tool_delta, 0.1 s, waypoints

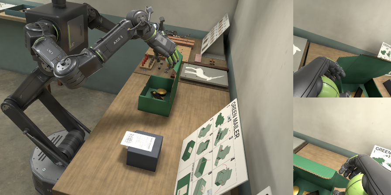R 117 398 919, 12 92 38, 97 -2 -26, 40, tips 15 19 125, 21 74 125, 4 74 125, -12 75 122, -28 77 109. L 166 500 1221, -22 44 -87, -97 -11 20, 35, tips 15 -23 124, 21 -72 125, 4 -73 125, -12 -75 122, -27 -77 110. Base. Camera 1507, 5 54 84, 99 -10 0

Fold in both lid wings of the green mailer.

R453527491502531502501t500500500i500500500m500500500r500500500l500500500 L509474458500493507505t500504500i500498500m500499500r500500500l500500500 B500500500
